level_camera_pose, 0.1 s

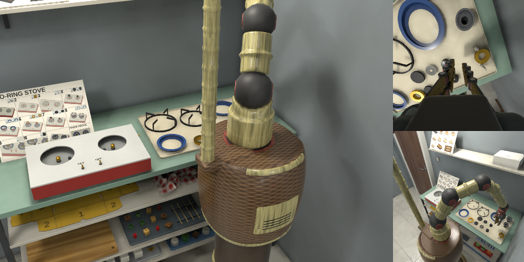R 268 957 1740, -1 100 -1, 100 1 -4, 20. Base. Camera 1079, 0 55 84, 100 -1 0
R567739685499600499600501496020 B500500500

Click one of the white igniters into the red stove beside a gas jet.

R579741691500600500600500500020
